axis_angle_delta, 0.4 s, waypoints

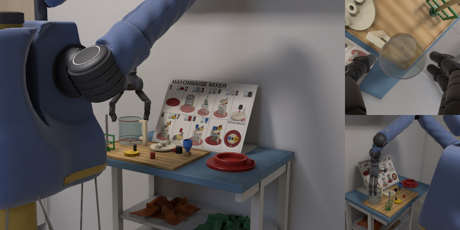R 568 150 126, 0 0 -100, -68 73 0, 110, tips 0 -66 177, 15 66 178, -15 66 178. Camera -806 -1283 514, 74 64 -19, 66 -75 0

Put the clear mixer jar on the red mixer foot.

position: 0.0 0.0 -1.3; rotation: 0.61 -0.73 0.32 0.2; gripper: 10.6; thumb: 0.0 0.1 0.0; index: 0.0 -0.4 0.0; middle: 0.0 -0.4 0.0
